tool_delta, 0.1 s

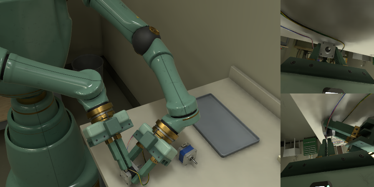R -32 595 455, 44 65 -61, 81 1 59, 4. L -19 641 464, -64 60 -48, 59 -1 -81, 42. Camera 661, 1 63 77, 100 -1 0

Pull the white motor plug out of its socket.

R490500492500499500496 L507498503500503500489
